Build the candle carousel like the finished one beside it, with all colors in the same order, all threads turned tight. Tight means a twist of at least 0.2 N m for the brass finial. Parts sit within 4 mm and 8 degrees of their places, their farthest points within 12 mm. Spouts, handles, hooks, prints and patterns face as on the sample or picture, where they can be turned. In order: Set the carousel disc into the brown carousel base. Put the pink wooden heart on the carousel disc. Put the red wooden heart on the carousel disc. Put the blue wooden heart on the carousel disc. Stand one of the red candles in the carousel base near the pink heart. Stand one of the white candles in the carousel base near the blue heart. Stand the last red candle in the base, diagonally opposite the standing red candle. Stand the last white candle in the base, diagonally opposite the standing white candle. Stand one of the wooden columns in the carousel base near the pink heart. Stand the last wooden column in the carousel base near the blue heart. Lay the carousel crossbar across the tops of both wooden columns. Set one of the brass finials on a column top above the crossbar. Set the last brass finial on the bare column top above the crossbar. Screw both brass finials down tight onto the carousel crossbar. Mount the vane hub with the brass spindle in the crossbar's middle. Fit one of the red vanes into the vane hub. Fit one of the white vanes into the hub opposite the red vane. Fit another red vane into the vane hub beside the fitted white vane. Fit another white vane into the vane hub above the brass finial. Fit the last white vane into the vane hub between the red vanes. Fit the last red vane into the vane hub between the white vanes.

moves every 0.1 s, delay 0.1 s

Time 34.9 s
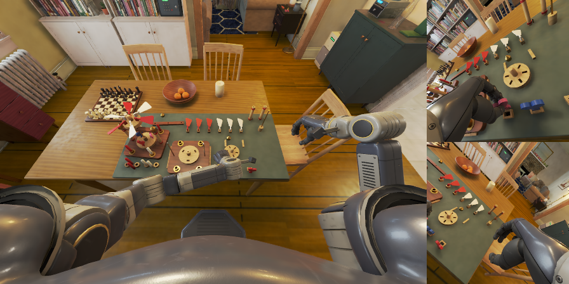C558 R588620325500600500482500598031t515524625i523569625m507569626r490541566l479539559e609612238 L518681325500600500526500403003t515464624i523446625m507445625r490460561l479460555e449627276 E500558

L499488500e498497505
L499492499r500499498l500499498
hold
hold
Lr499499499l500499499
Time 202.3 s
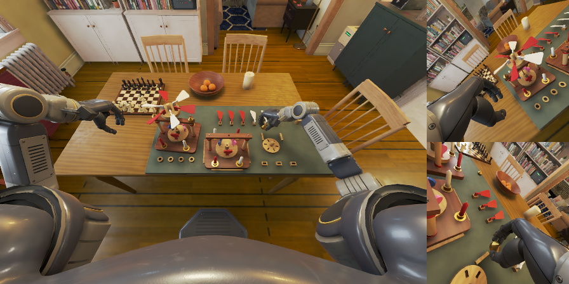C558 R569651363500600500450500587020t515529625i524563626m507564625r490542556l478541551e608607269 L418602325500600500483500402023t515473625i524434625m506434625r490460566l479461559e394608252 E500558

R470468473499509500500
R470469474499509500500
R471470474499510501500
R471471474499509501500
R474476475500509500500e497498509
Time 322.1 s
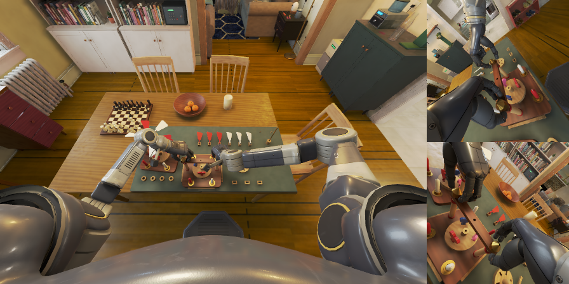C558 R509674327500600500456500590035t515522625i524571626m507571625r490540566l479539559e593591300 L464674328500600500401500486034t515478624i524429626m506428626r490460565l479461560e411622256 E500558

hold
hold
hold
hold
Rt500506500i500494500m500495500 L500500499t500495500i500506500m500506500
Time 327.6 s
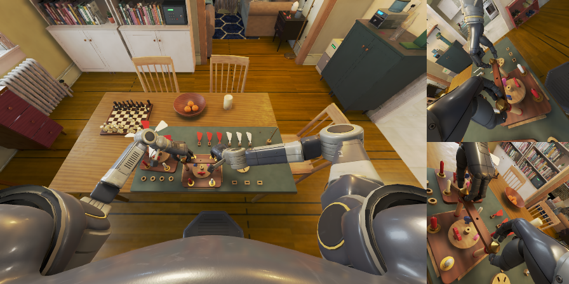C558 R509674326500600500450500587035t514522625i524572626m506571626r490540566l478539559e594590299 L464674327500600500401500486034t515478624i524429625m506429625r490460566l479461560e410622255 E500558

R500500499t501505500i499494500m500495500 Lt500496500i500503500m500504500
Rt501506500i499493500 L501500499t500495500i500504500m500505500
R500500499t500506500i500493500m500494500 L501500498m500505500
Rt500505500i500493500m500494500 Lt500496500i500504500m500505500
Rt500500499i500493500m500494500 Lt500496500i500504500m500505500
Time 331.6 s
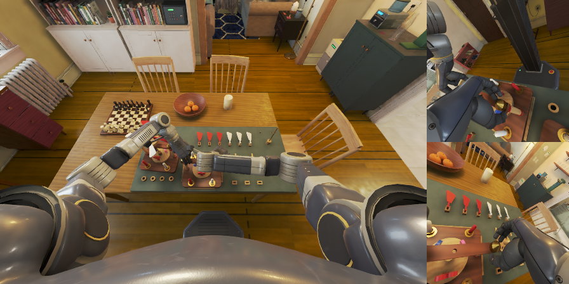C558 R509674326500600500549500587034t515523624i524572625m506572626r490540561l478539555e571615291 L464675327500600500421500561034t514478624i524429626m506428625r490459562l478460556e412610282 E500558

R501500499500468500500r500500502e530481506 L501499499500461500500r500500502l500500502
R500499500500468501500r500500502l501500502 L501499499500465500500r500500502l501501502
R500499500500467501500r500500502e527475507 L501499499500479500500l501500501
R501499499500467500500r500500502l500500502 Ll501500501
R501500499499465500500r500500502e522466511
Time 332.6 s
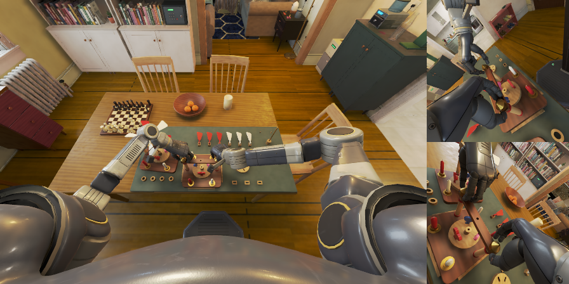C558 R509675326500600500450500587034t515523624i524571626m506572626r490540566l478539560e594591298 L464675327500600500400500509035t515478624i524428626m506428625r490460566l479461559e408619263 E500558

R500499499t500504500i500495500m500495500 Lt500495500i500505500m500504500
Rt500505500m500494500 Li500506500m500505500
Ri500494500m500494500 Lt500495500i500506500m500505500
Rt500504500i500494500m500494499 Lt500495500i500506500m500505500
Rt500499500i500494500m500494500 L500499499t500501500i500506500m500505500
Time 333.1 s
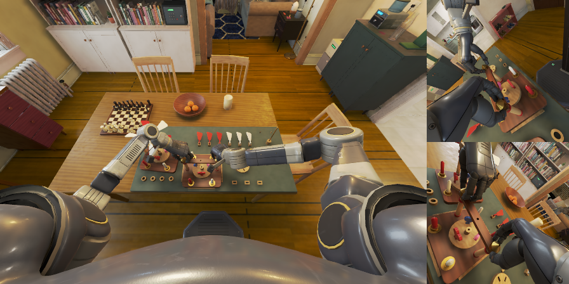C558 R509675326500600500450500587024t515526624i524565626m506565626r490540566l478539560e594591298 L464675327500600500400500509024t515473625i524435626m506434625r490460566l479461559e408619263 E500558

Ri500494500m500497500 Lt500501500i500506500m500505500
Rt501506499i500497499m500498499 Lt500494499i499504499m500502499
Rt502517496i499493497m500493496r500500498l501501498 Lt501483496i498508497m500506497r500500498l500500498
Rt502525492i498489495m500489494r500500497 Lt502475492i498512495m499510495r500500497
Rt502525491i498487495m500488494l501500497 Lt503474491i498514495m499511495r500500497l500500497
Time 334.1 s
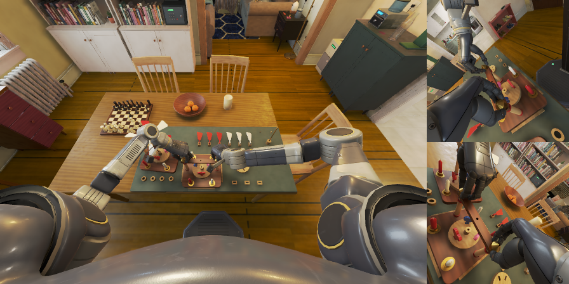C558 R509675326500600500455500589018t514529624i525561625m506563625r490540560l479540555e594592298 L464675327501600500401501512018t516471624i525438626m506438625r490460560l479460555e408619263 E500558

R500499499501537500500r500501497l500501498e478535490 L500499498500533500500r500499497l500500498
R501499499501536499500t508524492m499485494l500500498 L500499498500535500500
R502499500500534499500 L500499499500537500500t496475490l500499498e510480540
R503499499500531500500t511524492m499484493r499501499l500501499 L500499499500536500500
R503499498500519500500 L500499499500523501500t492476491r499499499l500499499
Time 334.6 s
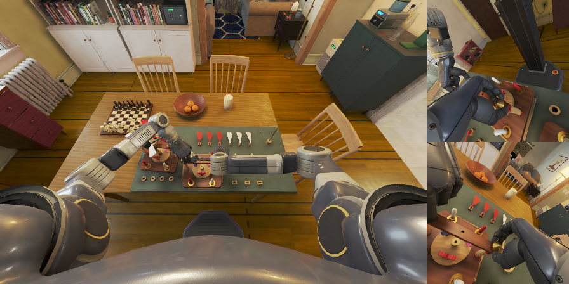C558 R508674326499600500517500599017t509530623i525559625m506564626r491541557l479541552e583608293 L464674327501600500427501569016t522470624i525438626m505438625r491459557l478459552e411610281 E500558

L500499498500509501500
R501499498500501499500t513525491r500502499
Lt491475491m500510496r500498499
hold
Rt511519494i497492497m500489495 Lt493481494i497511496m500507497r500499500
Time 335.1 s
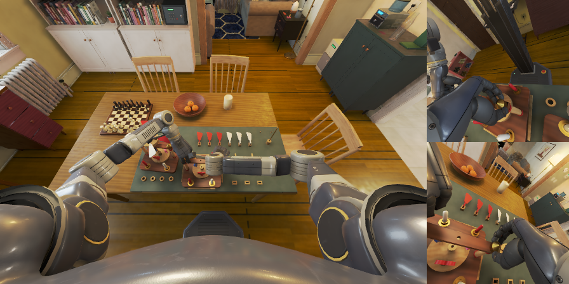C558 R508674326500600500528500596017t509530623i525559625m506563625r490543556l478542551e579611291 L464674327500600500437501578017t520470625i525438626m505439625r490457556l478458551e413607286 E500558

Rt504506499i499497499m500496499 L500499498500500500500t499493498i499504499m501502499r500501500
Rt500499500i500501500m500501500r500499500 L500499498500499500500t502501500i500499500m500499500
R501499499500498500500t500498500i500502500m499502500 Lt502502500i501498500m500498500r500501500
R501499499500495500500t500497500i500503500m500503500 L500500498501495500500t501503500i500497500m500497500
R501499499500486500500t500496500i500503500m500504500e512489505 L500500498501483500500t501503500i500496500m500496500
R500499499500476500500t503494500i500509500m500505499r500499504l500499501 L501499498500471500500t497506500i499492500m501491500r500501502l500502504
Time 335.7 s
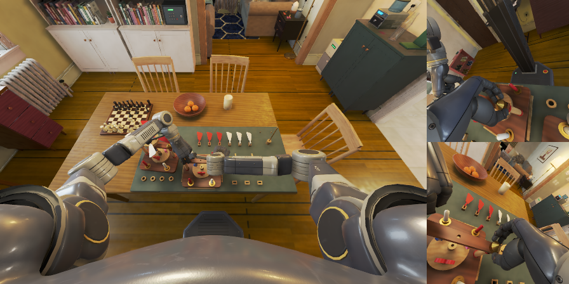C558 R509674326500600500522500598024t509526624i526563625m506567626r490542556l478542551e580611291 L464675327501600500432500573024t521474625i525435626m505435625r490458556l478458551e413608285 E500558

R500500499500470500500t504496500i499507500r500499503l501498505e525476508 L501499499500465500500t496504500i499494499m501494500r500501506l500501503e489514469
R501500499500467500500t504498501m500502500r500499507l500499504 L501499499500465500500t495502499r500501505l501502506
R501499499500464500500t503500500i499501500l500499503e524466511 L500499499500467500500l501501504
R500499498500464501500t502500500r500499504l500500502 L501499499500470500500t498500500r500500502l501501504
R501499499500477501500r500500502 L501499499500481500500r500500502l500500502
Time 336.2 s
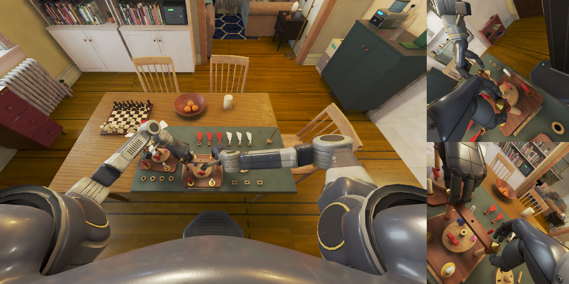C558 R509674326500600500462500593034t514522624i524571625m506571625r490541563l478540556e592597296 L464674327500600500402500520035t516478624i524428625m506429625r490459562l479461557e408616268 E500558

R501499499r500500502l500500502 Lr500500502
Lr500500502l500500501
Rl500500502 Lr500500502
L500500499r500500502
R500499499500500500500
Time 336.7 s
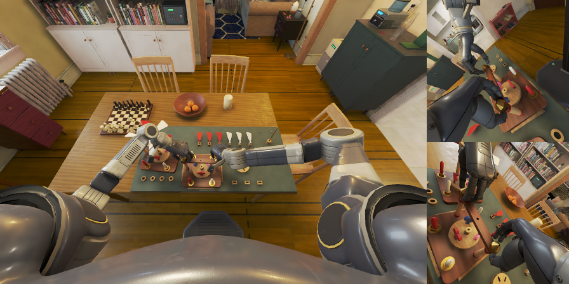C558 R509674326499600500451500587034t515522624i524571625m506571625r490540566l478540559e595592298 L464674327500600500400500509035t515478624i524428625m506429625r490460565l479461560e408618263 E500558

Rl501499501
L500500499
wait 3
Rt500504501i499496501m500495500 Lt500495500i500504500m500505500
R501500499
Rt500504500i500495500m500495500 Lt500495500i500504500m500505500
R500500499t500506500i500493500m500495500 Lt499495500i500504500m500505500
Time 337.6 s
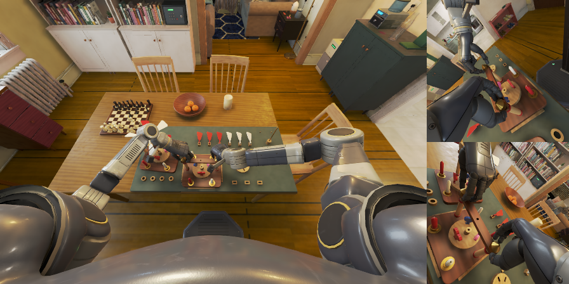C558 R509674326500600500450500587028t515525625i524568626m506567626r490540566l479539560e595592298 L464674327500600500400500509028t516475625i524431625m506433625r490460566l479461560e408618263 E500558

R500500499i500493500m500495500 Lt499495500i500504500m500505500
Rt501500500i500494500m500494500 Lt500501500i500504500m500502500
Rt501506499i499496499m500497499l500500499 Li500504500m500499499
Rt502517495i499492497m500494497r500500498l500500498 Li500505500
Rt502526491i498489495m500490494r500500497l500500497 Lt500492498i499502499m500504499
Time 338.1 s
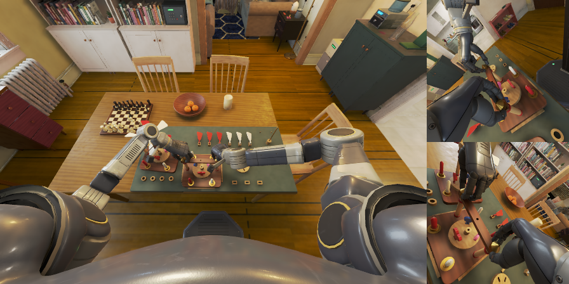C558 R509674327499600500450500587021t515526625i524562626m506563626r490540566l479539560e595592298 L464674327500600500400500509023t515474625i524436625m506435625r490460566l479461560e408618263 E500558

Rt503527490i498487495m500489494l501500497 Lt501484496i499505498m500508498r500500497l500500498
Rr500500497 Lt501486496m500507498l501500497
Rt502525491r500500497l501501497 Lt501485496i499506498m500507498r500500497
Lt502483495i499507498m500508497r500500497l501499497
Rr500500497l500500498 Lt502482495i498508498m500509497r500500497
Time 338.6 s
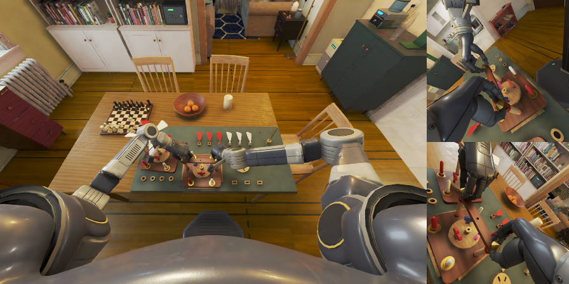C558 R509674326500600500451500587018t515529624i525562626m507563625r491540561l479539555e595592298 L464674327500600500400500509019t515471624i524438625m506437625r490460563l479461557e408618263 E500558

R500499499500509500500l500500498 L500499499500507500500r500500497l500500498
R500499499500525500500r499501497e488524493 L500499498500520500500r500500497l500500498
R500499499500535500500 L500499498500529500500i499508497l500500498
R501499500500536500500t506525491m499487495l500501499e475532491 L500499498500533500500t500481494i499509497m500509496r500499498l500499498e504481538
R502499500500534499500 L500499498500536500500t498479493i499511496m500510496l500499498
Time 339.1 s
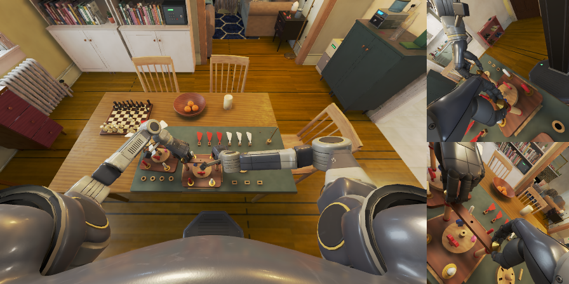C558 R508674326499600500479500598018t510530624i525560625m507564625r490541558l479540552e590601294 L464674327501600500406500534018t518471624i523437625m506438625r491460558l479460553e408615271 E500558

R502499499500533499500t513525491i497490496m498486494r500501499l500501499 L500499497500539501500t495477492i498513496m500510496r499499498
R503499499500526499500e477516496 L500499497500532501500t493476491i498514495m500511495r499499499l500499499
R503499499500513499500t516525491m498484493r500501499l500501499 L500499499500516500500t492477491i499510496m500512494
Lt490478491r500498499
Rt517525491r500502499
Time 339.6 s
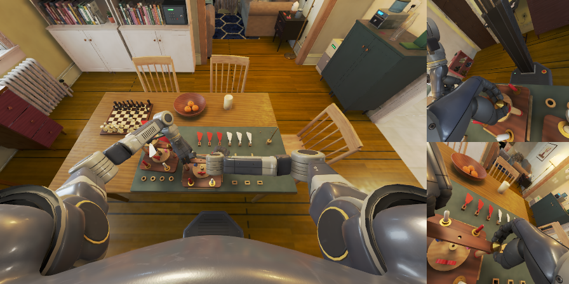C558 R509675326499600500527500596017t507531623i525559625m506565625r490542556l478541551e579611291 L464675327501600500437501578015t523468624i523439625m505438625r490458556l478459551e413608286 E500558

Lt488479492i498510497
R502499499t517525491i496488496m500485494
hold
L502498499t487478491
hold
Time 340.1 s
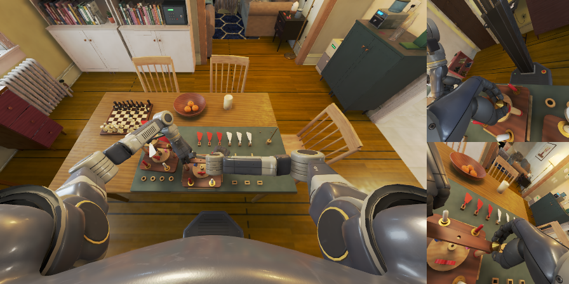C558 R509675326500600500527500596018t510530624i525561626m506564625r490543556l478542551e579611291 L464675327501600500437501578015t522469624i524439625m505438625r490457556l478458551e413608286 E500558

Rt515525491i497485495 Lt486478491i499509497
hold
Rt514526490i497484494m499489495
Rt510520493i497488495m499492496 Lt494484495i499506498m500510496
Rt503507499i499496499m500497499 Lt496494499i499502500m500503499
Rt500499500i500501500m501501500 L502498499500500500500t500501500i500499500m500499500
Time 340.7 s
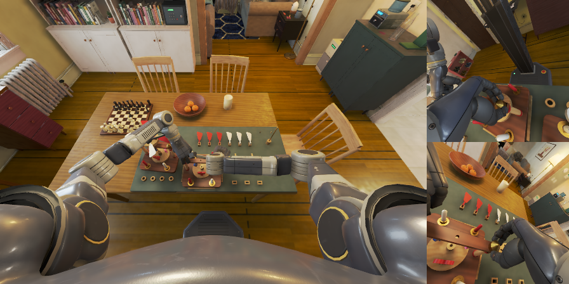C558 R509675326500600500528500596018t513529624i524563626m505561625r490543556l478542551e579611292 L464675327500600500437500578016t522469624i525439625m505438625r490457556l478458551e413608286 E500558

R498499499500499501500t500498500i500502500m501503500 L501498499500499500500t499502500i500498500m500498500
R498500499500495501500t501497500i500503500m500504500 L501499499500496500500t499503500i500497500m500497500
R499500499500486500500t501496500i500504500m500504500 L501499499500484500500t499503500i500496500m500496500
R500499499501476500500t502493500i499508500m500508500r500498504l500498504e520483506 L501499499500471500500t495506500i500493500m501494500r500502504l500500503e488511475
R500499498501470500500t502496500i499506499m500506500l500499503 L500499499501465500500t494505500i499494500m501495500r500501503l500501503
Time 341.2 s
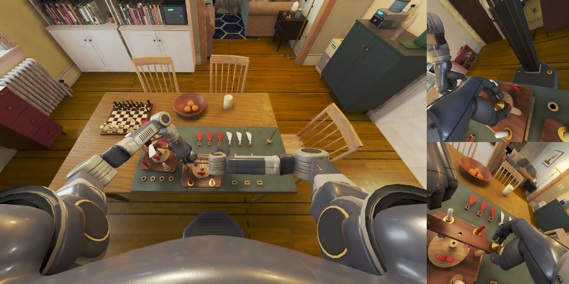C558 R509675326500600500513500599028t513524624i525567626m506567625r490543556l478542551e581610292 L464674327500600500424501566025t522474624i525434625m505433625r490457556l478458551e412609283 E500558

R501499498500467500500t501499500i499503499m500503500r500498507l501498505 L500499498501465500500t495503500r500502506l501502506
R501499499499464500500t501501500r500499504l501500503e524466511 L501499498500467500500t497501500r500501504l500501503e495515466
R501499499500464500500r500500504l500500503 L501499499500470500500t498500500r500500504l500500503
R501499500500477501500i500499500r500500502l500500502 L501500500500482500500r500500502l500500502
Rr500500502 L500500500500494500500r500500502
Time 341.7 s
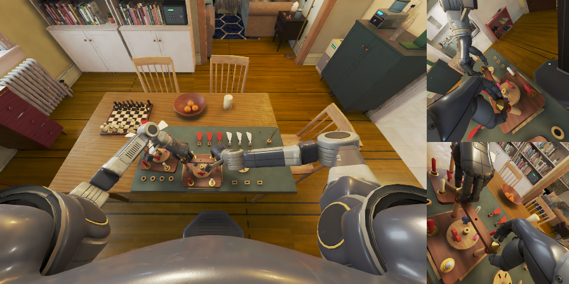C558 R509674326500600501453500588035t515522624i523572625m506572625r490541564l478540557e594594297 L464674327500600500401500511034t516478624i524429625m506429625r490459563l478460557e407617265 E500558

Rr500500502l500500501 L500500499500499500500r500500502
R500500499l500500501 Lr500500502l501500501
R500500499500500500500t500504500i500497500m500496500r500499501l501499502 Lt500495500i500503500m500504500r500501501l501501501
Rt500505500i500496500 Li500504500m500505500
Rt500505500i500496500m500495500 L500500498t500495500i500504500m500505500
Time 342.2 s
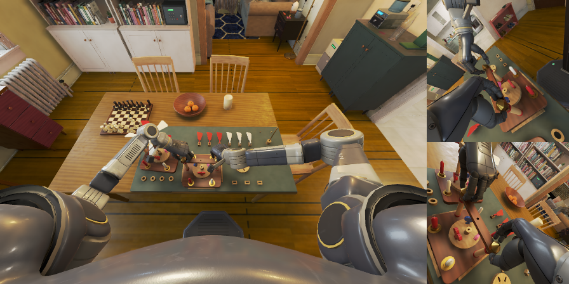C558 R509674326500600500450500587030t515524624i523569625m506569625r490540566l479539560e595592297 L464674327500600500400500509029t515475624i524431625m506431625r490460566l479461559e408618263 E500558

Rt500504500i500496500m500496500 Lt500498500i500504500m500505500
Rt500499500i500496500m500496500 Lt500501500i500504500m500505500
R500499499t500499500i500496500m500495500 Li500504500m501500500
Ri500496500m500495500 Li500504500m500499500
Rt500501500i500501500m501500500 Li500504500
Rt501511498i499497499m500496498r500500499l500501499 Lt500494499i500501500m499504499
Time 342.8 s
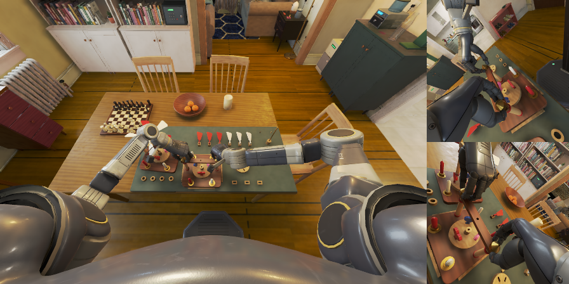C558 R509674327500600500450500587023t515525625i524563625m506563626r490540566l479539560e595592297 L464674327500600500400500509024t515475625i524437625m507435626r490460566l479461559e408618263 E500558

Rt502520494i499492497m500492496r500500497l500500497 Lt501487497i499504498m500507498r500500497l500499498
Rt502526491i498488496m499488494 Lt501487497i499505498l501500497
Rr500500497l501500497 Lt501486496i499506498m500507497r500500497l501500497
R500499499500503500500i498488497m499487495r500500497 L500499499500502500500t501484496i499507498m499508497r500500497l501500498
R500499499500517500500t503524492i499488496r500500497l501501498e492516495 L500499499500513500500t501483495i498508497m499509496r500500497l500500498
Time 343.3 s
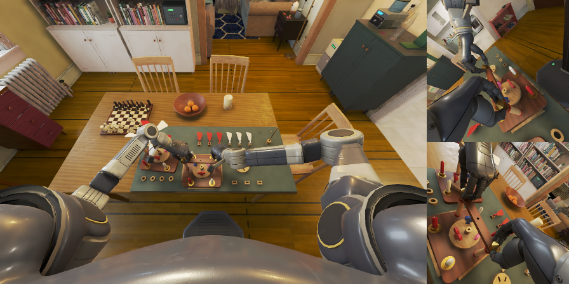C558 R509675326500600500451500587019t514529624i523562625m506562625r490540562l479539556e595592297 L464674327500600500400500509020t515472624i524438625m506437625r490460562l479461556e408618263 E500558

R500499499500532500500r500500497l500500498 L501499499500526500500t501482494i498509497m500510496r500500497l500500498
R501500499500537500500e477534490 L501499499500532500500r500500497l500500498
R501500499500536499500t509524492i498490497m499486494r500501497l500500498 L500499498500535500500t499482494l500499498
R501499499500533499500 L500499498500537500500t496479493i499511496m500509496r500499498l500499498
R501499498500530499500t512524492l500501498 L499499497500536500500t494477492i499513496m500509496e513481536
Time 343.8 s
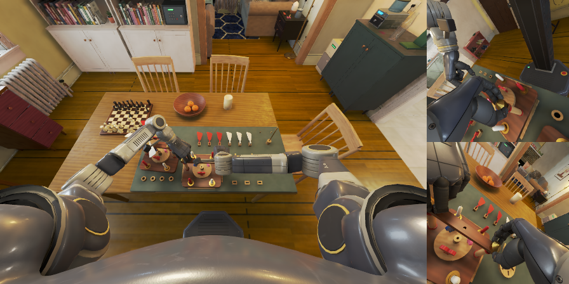C558 R508674326499600500506500600017t509529624i525560625m505563625r491540558l479539553e586606292 L464674327501600500418500558018t521471624i523438625m506439625r491460558l479460553e409612277 E500558

R501499498501519499500r499501499 L500498499500523500500t493477492m500511496l500499499
R501499498500507500500t514524492m500486493r499501499l500501499 Lt491478492i498510497m500512495r499499499l500499499
Lt490478492
Rt515523492i496489496r500501499l500501499 L501499499501501500500
Lt488478492r500498499l500499499
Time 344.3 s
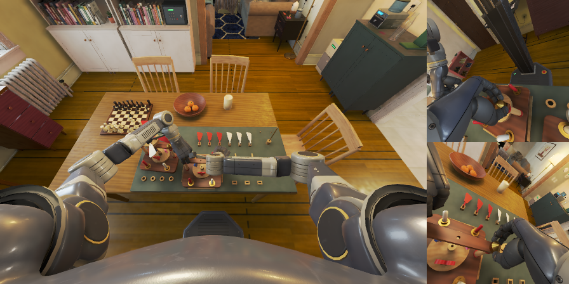C558 R509675326499600500528500596017t509530623i525561625m505563625r490541557l478541552e579612290 L464675327501600499437501577015t523469624i523439625m506438625r490459557l478459551e413607286 E500558

hold
Rt512518495i497491497m500489496r500501500 Lt495484495i499508497m500509496r500499500
Rt504506499i499497499m500496499 Lt496494499i500503499m500503499r500501500l500501501
R501499499500500500500t500499500i500501500m500501500r500499500 L501499499500499501500t500501500i500499500m500499500
R501500499500499500500t500498500i500502500m500502500r500499500 Lt499502500i500498500m500498500r500501500
R500500499500496500500t500497500i500502500m500503500 L500499499500496500500t499503500i500497500m500497500
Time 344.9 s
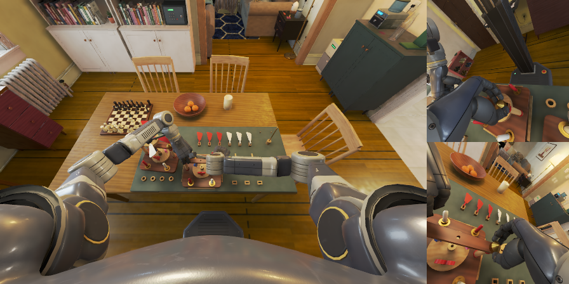C558 R509675326500600500527500596021t508528624i525563625m505564626r490542556l478541551e579612290 L464675327500600500436500577018t524471624i524438625m506437625r490458556l478459551e413607286 E500558

R500499499500487500500t500496500i500503500m500504500e511490505 L500499499500483500500t499504500i500496500m500496500
R500499499500477500500t503494500i500508499m500506499r500500503l501498502 L500499499500471500500t495507500i500493500m500492500r500501504l500500502
R501499499500470500500t505496501i499507500m501505500r500499503l501498505e525477508 L500500498500466500500t494504500i500494500m500494500l501501503
R501499499500467500500i499504500r500499507l500499504 L501500498500465500500t494502500i500496500r500501507
R501499499500464500500t503500500l500499503e524466511 L501499499500466500500t496500500l501502504
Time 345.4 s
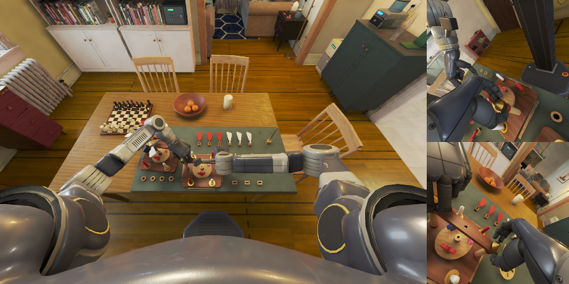C558 R509674326500600500489500599034t512522624i524571625m506571625r490541559l479539554e587605293 L464674327500600500410500543033t519477624i524430625m506429625r490459560l478460554e409612276 E500558

R500499499500464501500t502500500r500500504l500500502 L501499499501470500500r500500504
R501499499500477501500r500500502 L501499499501482500500i500499500r500500502l501501503
Rr500500502l500500502 L500499499500494500500t499500500
Lr500500501l500500502e497497503
Rl500500502 L500500499
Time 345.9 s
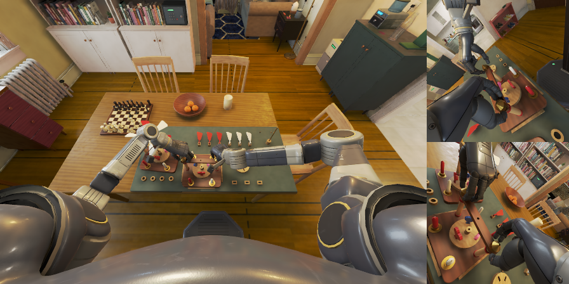C558 R509674326500600500450500587035t515522624i524571625m506572626r490540565l478539558e595593297 L464674327500600500400500509034t516477624i524429625m506429625r490460565l479462558e408618263 E500558

Rl501500502
hold
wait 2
L500500498
hold
hold
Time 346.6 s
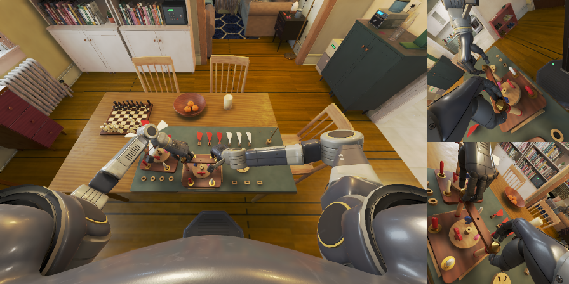C558 R509674326500600500451500587035t515522624i524571625m506572626r490540566l479539560e595593297 L464674327500600500400500509034t515478624i524429625m506429625r490460566l479461559e407618263 E500558

hold
Rt500505500i500496500m500494499 Lt500495500i500504500m500505500
L501500500
Rt500505500i500496500m500494500 Li500504500m500505500
Rt500505500i500496500m500495500 Lt500496500i500504500m500505500
Rt500505500i500496500m500495500 L500499499t500501500i500504500m500505500
Rt500499500i500495500m500499500 Li500504500m500505500
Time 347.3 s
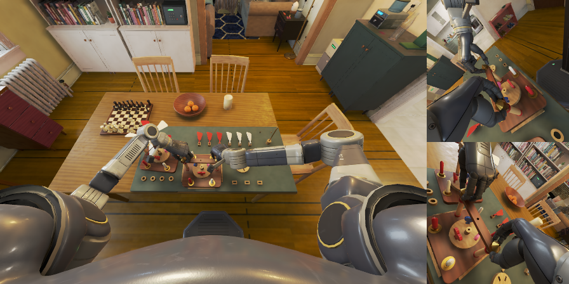C558 R509674326500600500451500587024t515527625i524566625m506565626r490540566l479539560e595593297 L464675327500600500400500509024t516473624i524434625m506435625r490460566l479461559e408618263 E500558

Ri500495500 Li500504501m501500500
Rt500503499i499500500m500498499 Li500504500
Rt501513497i499496499m500494498r500500499l500500499 Lm500499499
Rt502520494i498493497m500491496r500500497l500500497 Lt500491498i499504498m499506498r500500499l500499499
Rt502520494i499491497m500490496 Lt501484496i498507497m499510497r500500497l501500497
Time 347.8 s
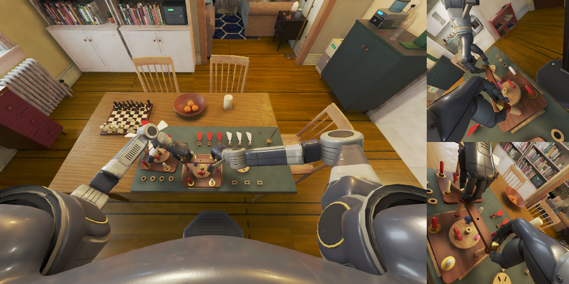C558 R509674326500600500451500587020t515528624i524563625m506564625r490540565l479539559e595593297 L464674327500600500400500509023t515475624i524438626m506435625r490460566l479461559e407618263 E500558

Rr500500497l501500497 Lt501484496i498508497l501499497
Rt502519494r500500497 Lt501483495i499509497m500510496r500500497
Rt502520494i498491497m499490496l501501498 Lr500500497l501500498
R500499500500509500500r500500497l500500498e496506499 L500499499500507500500r500500497l500500498
R500499500500525500500t502521494m499489496l500500498 L500499499500520500500r500500497l500500498
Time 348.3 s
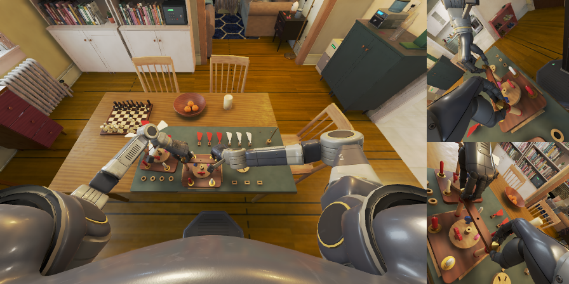C558 R509674326500600500452500588019t515529624i524562625m506563625r491540561l479540555e595593297 L464675327500600500401500510019t516472624i524439625m506437625r490460561l479461555e407618263 E500558

R501499500500535500500t503523493i498490497r500501497l500500498e481534489 L500499499500530500500
R501499500500536499500t506525491m500487494l500501498 L500499499500533500500t499483495m500510496r500499497l500499498
R502500500501535499500t509526491i498490497m499485494r499501498 L500499498500536500500t497480494i498510497m500510496
R501499499501533500500m499487494r499501499l500501499e471524493 L499499497500539501500t495478493i497513496m500510496l500499498
R502499498500525499500t512526491i498490496r499501499l500501499 L499499498500531500500t493477492m500511495r499499499
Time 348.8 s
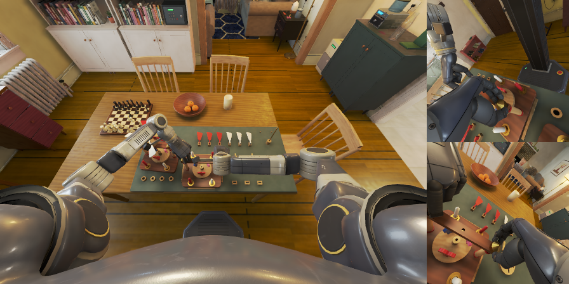C558 R508674326499600500511500599017t508530624i524561625m506563625r490541557l479540552e585608291 L464674327501600500423500563017t521471624i524439625m506439625r490459558l479459552e410611279 E500558

R501500498500512499500 L500499500500515500500i498511496l500499499
R501499498t515525491m500487494r500501499l500501499 Lt490479492r500499499
hold
Rt515525491i497486495m500490495
Rt507512497i498493498m500495498 Lt494490497i499506498m500506498
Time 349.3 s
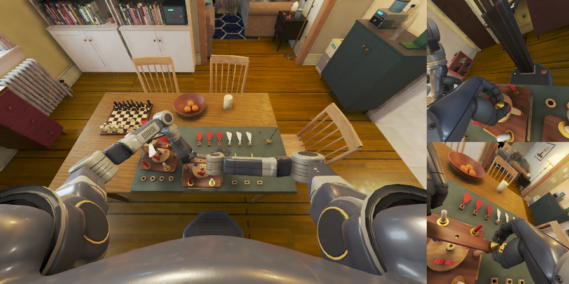C558 R509674326500600500528500596016t510531624i524563625m506561624r490542556l478542551e579612290 L464674327500600500437500577015t523470624i524440625m506439625r490458556l478458551e413608286 E500558

Rt499500500i500499500m499500500 Lt501500500i499500500m500501500
Rt499499500i500501500m500502500 Lt500501500i500498500m500498500
Rt500498500i500503500m500503500 Lt499503500i500498500m500497500
R499499499500500500500t501497500i500504500m500504500 Lt498504500i500497500m500496500
Rt503492500i500507500m500508500r500499502l500499502 Lt496508500i500491500m500491500r500501502l500501501
Rt505493500m500508500r500497503l501498503 Lt495506501i500491500r500503503l501503503
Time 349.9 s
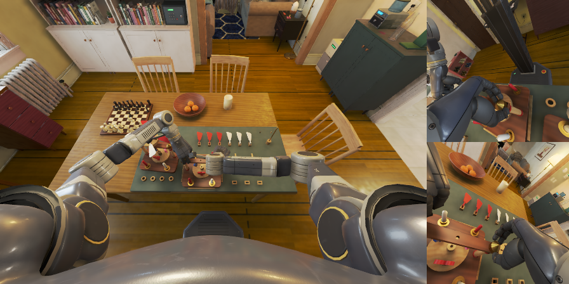C558 R509674326500600500528500596025t509527624i525567625m505566625r490542556l478542551e579612290 L464674327500600500437500578024t523474624i523435625m505434625r490458556l478458551e413607286 E500558

Rr500498506l501498506 Lt494503501i500494500m501495500r500501506l500502505
Rt503499501i499501500m501502501l500499503 Lt495501500r500500504l500501503
Rt502500501r500500503l500500502 Lr500500503l500500502
Rt502500500r500500502l500500502 Lr500500502l501500502
Rr500500502 Lt499500500r500500502
Rr500500502 Lr500500502l500500502
